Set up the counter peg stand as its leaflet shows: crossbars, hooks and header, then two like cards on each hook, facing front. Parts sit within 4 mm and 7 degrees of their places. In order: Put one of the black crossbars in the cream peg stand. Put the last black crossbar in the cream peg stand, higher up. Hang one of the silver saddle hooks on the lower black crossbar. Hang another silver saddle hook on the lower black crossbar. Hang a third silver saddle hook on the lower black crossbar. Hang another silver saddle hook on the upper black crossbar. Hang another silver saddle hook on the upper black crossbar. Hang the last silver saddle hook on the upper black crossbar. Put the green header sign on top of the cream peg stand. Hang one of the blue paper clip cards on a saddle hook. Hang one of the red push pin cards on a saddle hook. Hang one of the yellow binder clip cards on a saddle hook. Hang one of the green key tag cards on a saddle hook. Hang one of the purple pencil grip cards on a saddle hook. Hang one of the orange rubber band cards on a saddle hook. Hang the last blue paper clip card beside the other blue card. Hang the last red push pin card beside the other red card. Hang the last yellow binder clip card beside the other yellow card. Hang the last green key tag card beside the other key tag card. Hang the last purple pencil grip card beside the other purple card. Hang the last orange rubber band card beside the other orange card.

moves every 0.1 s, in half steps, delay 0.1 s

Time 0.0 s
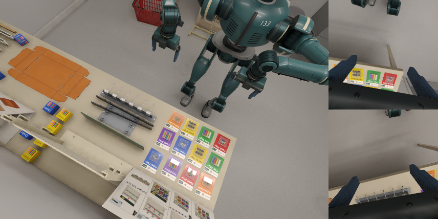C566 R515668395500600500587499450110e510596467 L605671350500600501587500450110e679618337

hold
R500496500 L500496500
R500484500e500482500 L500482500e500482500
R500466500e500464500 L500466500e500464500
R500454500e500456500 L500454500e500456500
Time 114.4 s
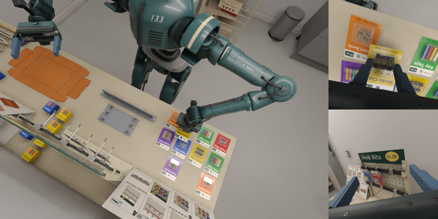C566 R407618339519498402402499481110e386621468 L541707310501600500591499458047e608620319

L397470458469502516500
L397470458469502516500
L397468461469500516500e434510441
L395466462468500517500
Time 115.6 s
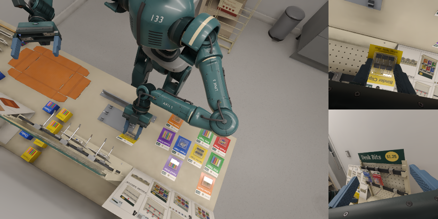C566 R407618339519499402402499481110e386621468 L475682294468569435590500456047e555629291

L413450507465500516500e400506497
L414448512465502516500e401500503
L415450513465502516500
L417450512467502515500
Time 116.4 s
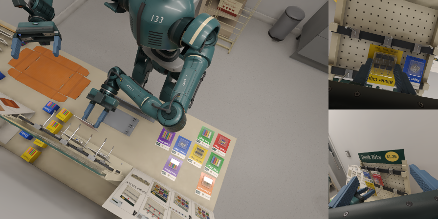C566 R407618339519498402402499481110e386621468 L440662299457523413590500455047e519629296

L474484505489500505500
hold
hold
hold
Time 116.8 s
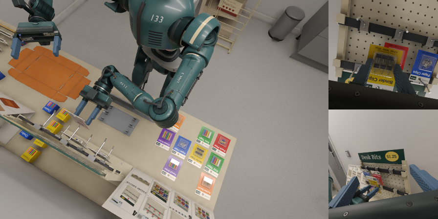C566 R407618339519498402402499481110e386621468 L436659300456515411590499456047e512629299

hold
hold
L502500499
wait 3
L472500512
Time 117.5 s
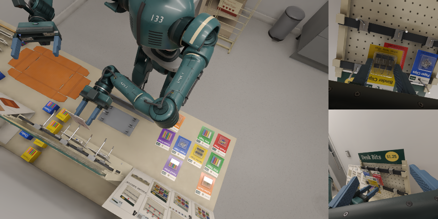C566 R407618339519498402402499481110e386621468 L436659300456516412590499455047e512629299

L443500523501500502500
L432502531e442508536
L437502528e447502536
L454500514
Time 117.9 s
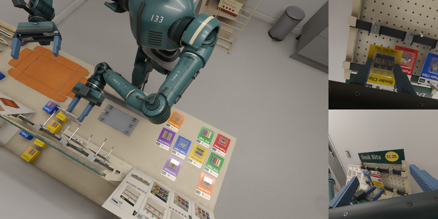C566 R407618339519498402402499481110e386621468 L426659304456516411590500456047e504630304

L471500500
L483502489
L490504485
L491506479
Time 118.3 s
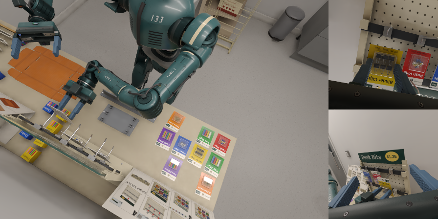C566 R407618339519498402402499481110e386621468 L418660304456516412590500456047e499631308

L489508476
L486504471
L483500468
L483500463
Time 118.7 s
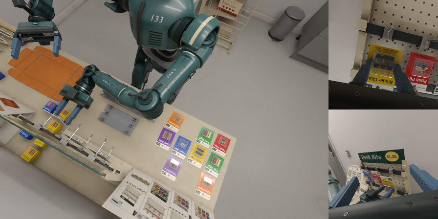C566 R407618339519498402402499481110e386621468 L416661299456516412590500456047e500631307

L484500465e499490498
L491500479e497490499
Le500498500
hold
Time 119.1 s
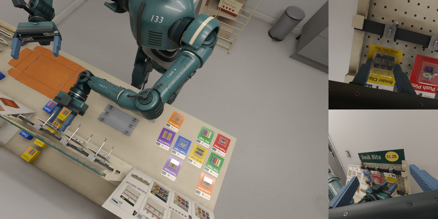C566 R407618339519499402402499481110e386621468 L413661293456516412590500456047e500630307

hold
L500500500498500501513
hold
L500500500
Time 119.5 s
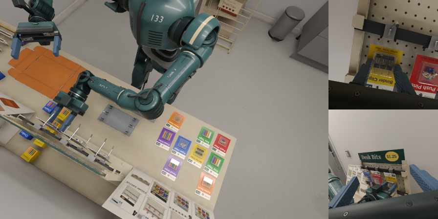C566 R407618339519499402402499481110e386621468 L413661293456515412590501456047e500630307

hold
hold
hold
L502500503
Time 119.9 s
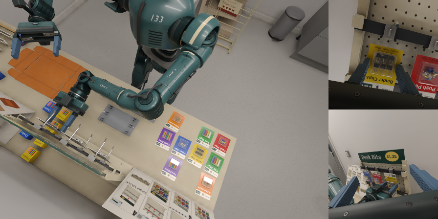C566 R407618339519498402402499481110e386621468 L413661293456515411590501455060e500630307

L510500522
L523502545502500499500
L542504566504500499500e500502500
L560510573508500497500
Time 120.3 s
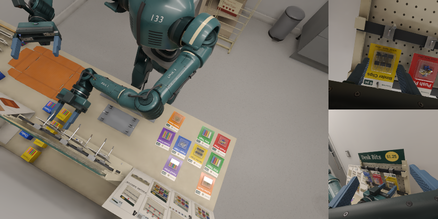C566 R407618339519498402402499481110e386621468 L415661298456515412589500455060e500631307

L579522546514498493500
L594536514524498489500
L600544488529500486500e579510457
L602546476531500484500e593502455
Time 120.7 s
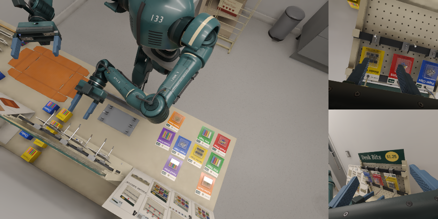C566 R407618339519498402402499481110e386621468 L432665308457527414590501455060e507634303

L598546471531500484500e600500460
L598546471531500484500e608500467
L599546472531498484500e612496473
L600546474531498484500
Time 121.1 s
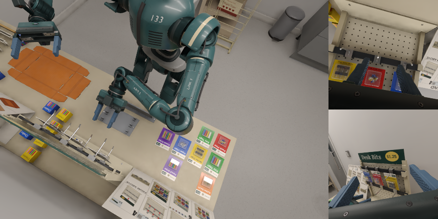C566 R407618339519498402402499481110e386621468 L456676301462554425589501455060e535634292

L602544476531500484500
L601542478531500484500
L602540483531500484500e620478511
L604540486531500484500e618474522
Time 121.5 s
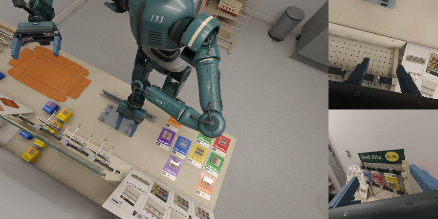C566 R407618339519498402402499481110e386621468 L478686296469573439589500455060e562631292

L605536492529500486500e618474532
L607536498529500486503
L606532504529500486500
L608532510529500486500
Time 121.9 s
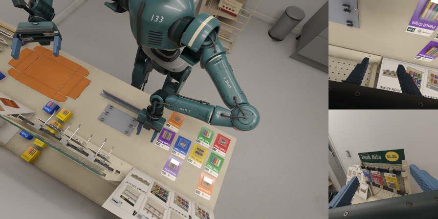C566 R407618339519498402402499481110e386621468 L499693295477586455589501455063e581627298

L609530516529500486500
L609526519527500487500
L608524522526498488500
L608524524526498485500
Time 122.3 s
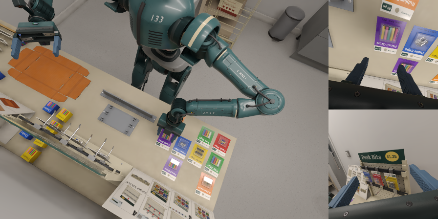C566 R407618339519498402402499481110e386621468 L522699298486596475589501455063e601622312

L608524524526500485500
L609524523527500487503
L609524523527500487500e536484558
L608522524527502487500e527488552
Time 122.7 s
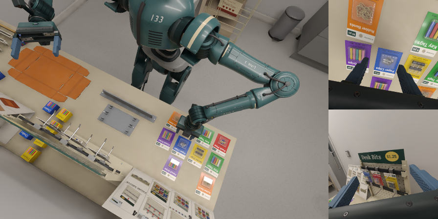C566 R407618339519498402402499481110e386621468 L546704303496600494590501456063e613617326

L608522524526502488500e519486543
L605520524524500486500e515482533
L588516521521500488500e510486522
L565512514516500492500e503496512
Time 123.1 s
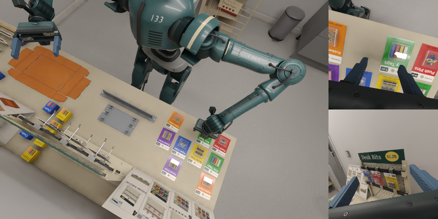C566 R407618339519498402402499481110e386621468 L572709308507599516590501456066e618613338

L533506507508500494500e502496503
L511502502
hold
hold
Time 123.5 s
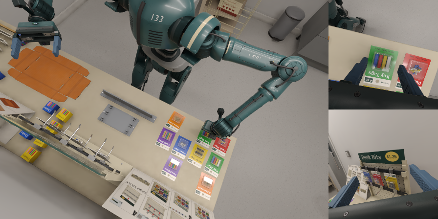C566 R407618339519498402402499481110e386621468 L578711310509597521590501455066e619612338

L497522495499500498500
L494544494499502496492
L497544495
L499532498
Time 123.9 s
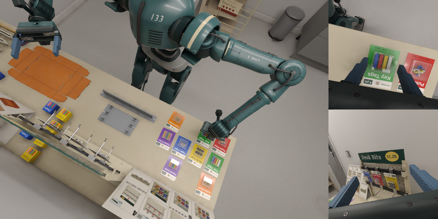C566 R407618339519498402402499481110e386621468 L578716309511597521589499455059e617614333

L500516500
hold
L500500500
L500500500500500500478
hold
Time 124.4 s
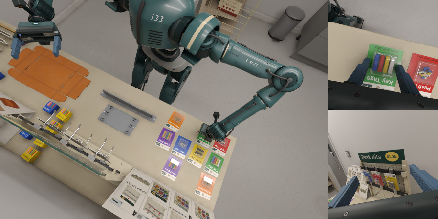C566 R407618339519498402402499481110e386621468 L577720309512597521589499455057e615615330

hold
hold
hold
hold
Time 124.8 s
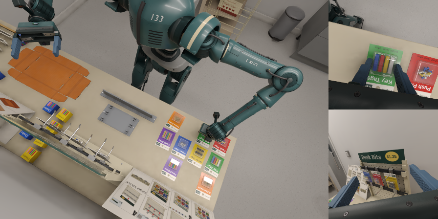C566 R407618339519498402402499481110e386621468 L577720309512597521589499455047e615615330

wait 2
L496482501491500504500
L489464498484500508500
L472452487477500513500e521490553
L453450473471500514500
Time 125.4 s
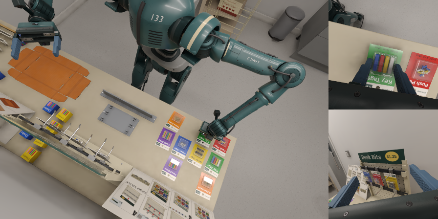C566 R407618339519498402402499481110e386621468 L576716309509599515589499455047e617613335

L432460456468500517500
L416474443468500517500
L407482437469500516500
L407482437469500516500
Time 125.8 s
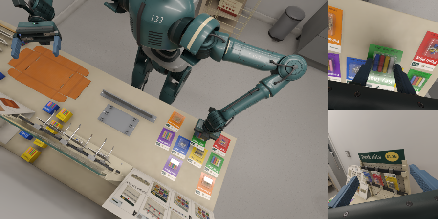C566 R407618339519498402402499481110e386621468 L560707298496599489589499455047e618615336

L408480441468500517500
L409478443468500517500
L411480449468502517500
L415482456468502517500
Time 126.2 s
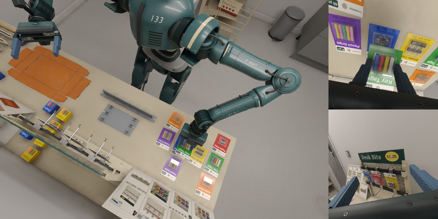C566 R407618339519499402402499481110e386621468 L540703285484593466590499456047e612619324

L418484463467500515500
L422486470467500515500
L424486476468500517500e456516448
L427486481468500517500e450516450
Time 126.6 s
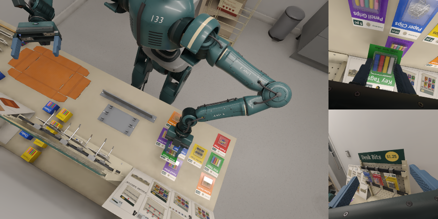C566 R407618339519499402402499481110e386621468 L524700279475581447590499455047e605622316

L430486484468502517500e443518451
L431488491468502517500e442528457
L435488496466500518500e436534458
L437490499466500518500
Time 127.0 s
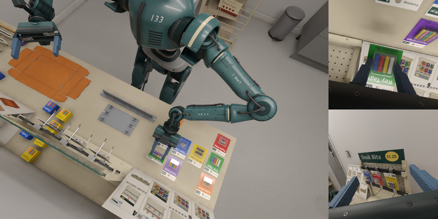C566 R407618339519499402402499481110e386621468 L507697275464560428589500455047e589628303

L435488500467500515500
L436490502467500515500
L437488503468502517500
L440488504469502516500
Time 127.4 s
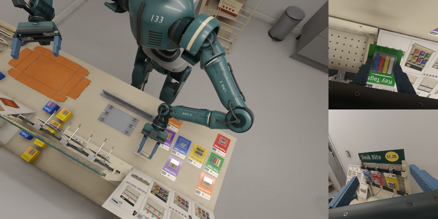C566 R407618339519498402402499481110e386621468 L494695275459538417590499456047e577636298

L450490504474500512500
L463494503481500511500
L481496501
L494498499497500502500
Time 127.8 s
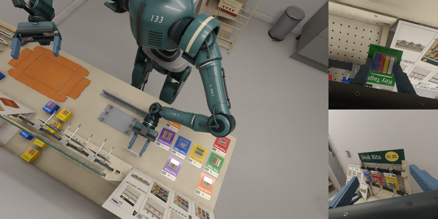C566 R407618339519499402402499481110e386621468 L483693276456517412589500455047e565644296

hold
hold
L472500512e466506496
L441498523500498500500e436518494
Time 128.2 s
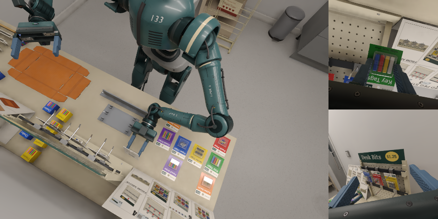C566 R407618339519498402402499481110e386621468 L483692276456515412589501455047e565645296

L428496526e427524498
L433496526e435522503
L452498515e453512502
L472500502
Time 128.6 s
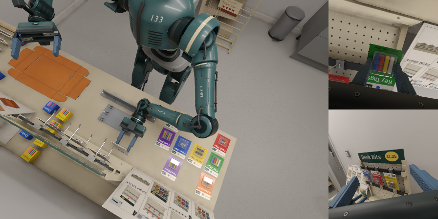C566 R407618339519499402402499481110e386621468 L469692281457515411590500456047e550649296

L483502489
L489504483
L491506479
L489506476
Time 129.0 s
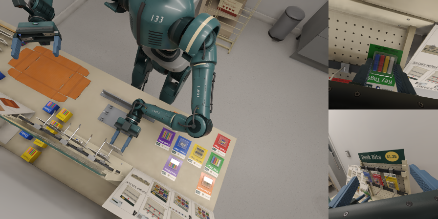C566 R407618339519498402402499481110e386621468 L464693279457515411590500456047e547650296

L486504471
L482504466
L483502463
L485500467e489492498
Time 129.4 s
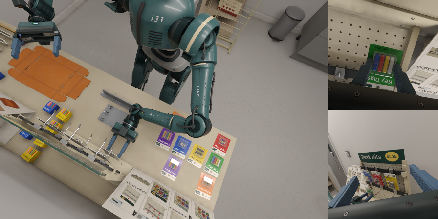C566 R407618339519498402402499481110e386621468 L461694274457515411590500456047e546649296

L491500479e491492497
L497502495500500500500
hold
hold
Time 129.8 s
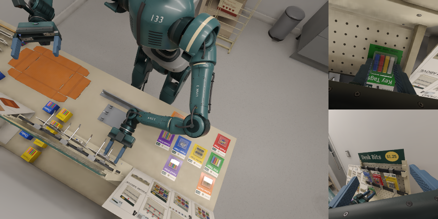C566 R407618339519498402402499481110e386621468 L459694269457515411590501456047e544648296

L502500499500500500513
hold
hold
hold
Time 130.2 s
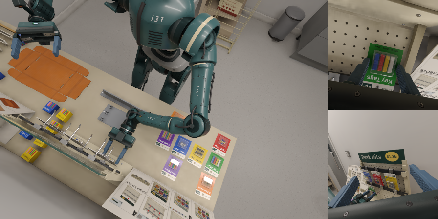C566 R407618339519498402402499481110e386621468 L459694269457515411590501456060e544648296

L501500504
L510500522
L523500545
L539502565505500497500e518506502
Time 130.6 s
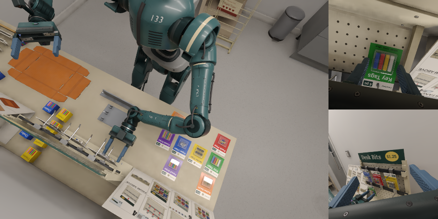C566 R407618339519498402402499481110e386621468 L462694274457515411590500456060e546649296

L550504575513500494500e526502502
L552506559521498491500e535494498
L549508537528498488500e541484497
L545508521533498485500e544474494
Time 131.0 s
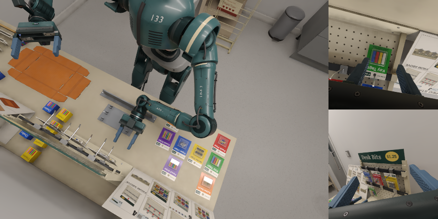C566 R407618339519498402402499481110e386621468 L471695286458528414590501457060e551649296

L543508514533498485500
L540508509533500485500
L538510506533500485500
L538510506533498485500
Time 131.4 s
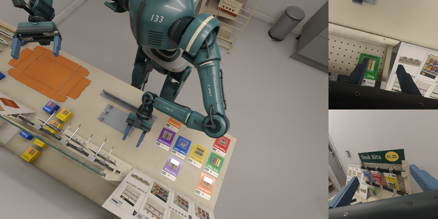C566 R407618339519498402402499481110e386621468 L482697289464556426590501457060e563642295

L539510508533498485500
L540510509533500485500
L540510509533500485500e538464503
L541512511533498485500
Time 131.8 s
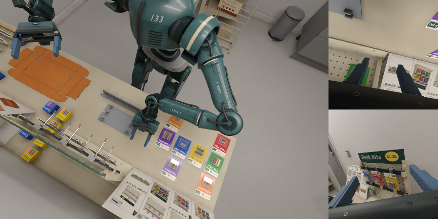C566 R407618339519498402402499481110e386621468 L489699291471574440591501458060e570637296

L542514513533498485500
L543514514533500485500
L544514516533500485503
L544516519533498485500
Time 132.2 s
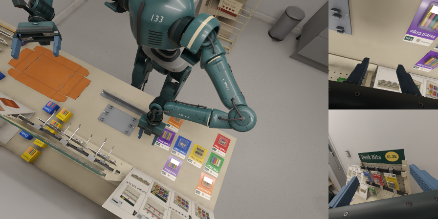C566 R407618339519498402402499481110e386621468 L499701294481590460591501458060e578631297

L544518519533498485500
L545518521533500485500
L546518522533500485500
L546520522533498485500
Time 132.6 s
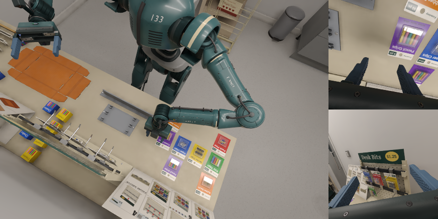C566 R407618339519498402402499481110e386621468 L508705298492598484591501459063e584628300

L544520523533498485503
L547518524533500485500
L546516522533500485500
L537514519527500487500
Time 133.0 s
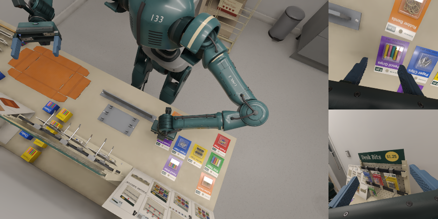C566 R407618339519498402402499481110e386621468 L519709303503600509592501460066e587628301

L526510514519500489500
L514504507511500495500
hold
L502500499
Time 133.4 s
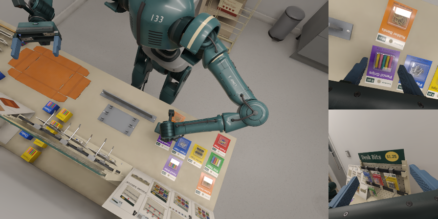C566 R407618339519498402402499481110e386621468 L523711306509597522592501460066e587628302

hold
L500504500
L501522497498500497500
L503540493498500497492e484508491
L501540494e482506491
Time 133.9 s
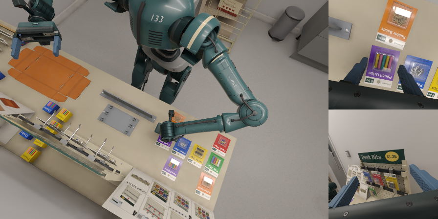C566 R407618339519498402402499481110e386621468 L523713305510597521592500460066e586629301

L501530497
L500516500
L500506500
hold
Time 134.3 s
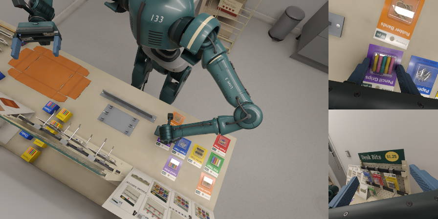C566 R407618339519498402402499481110e386621468 L524720305510597521592499460058e584630300

L500500500500500500478
hold
hold
hold
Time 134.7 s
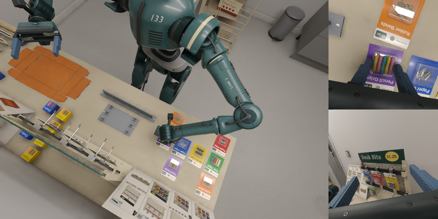C566 R407618339519498402402499481110e386621468 L524720305510597521592499460049e584630300

hold
hold
hold
L496482501492500503500
L489462498483500507500
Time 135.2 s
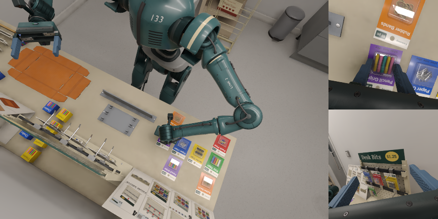C566 R407618339519498402402499481110e386621468 L524720305510597521592499460046e584630300

L478452493474500512500
L467452491471500514500
L456462484469502516500
L447472478467502515500
